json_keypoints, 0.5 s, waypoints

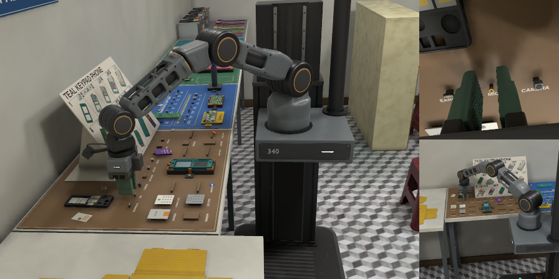R 476 -426 29, 0 0 -100, -100 -4 0, 18. Base. Camera 1371 -40 580, -90 -16 -41, -15 99 -6
{"arm": {"points": [475.5, -425.1, 148.6, 494.9, -424.9, 28.6, 456.5, -426.4, 28.5]}, "base": [0.0, 0.0, 0.000]}

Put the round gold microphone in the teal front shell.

{"arm": {"points": [475.6, -425.2, 138.6, 495.0, -425.1, 18.6, 456.7, -426.6, 18.6]}, "base": [0.0, 0.0, -0.001]}
